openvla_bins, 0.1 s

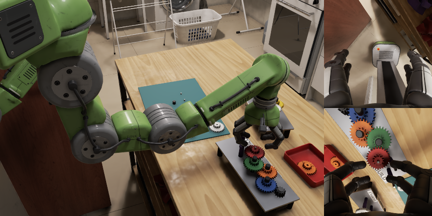R 282 106 919, 4 80 60, -97 -10 20, 47, tips 18 -31 131, 18 32 131, -18 25 131, -18 -25 131. L -340 -16 1123, 3 80 61, 90 24 -37, 126, tips 18 74 147, 18 -74 147, -18 -74 147, -18 74 147. Base. Camera 762, -4 -79 -61

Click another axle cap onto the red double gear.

123 118 129 128 124 125 81 128 128 128 128 128 128 128 127 128 128 129 128 128 128 128 128 128 128 255 128 128 128 128 128 128 128 128 128 128 128 128 128 128 128
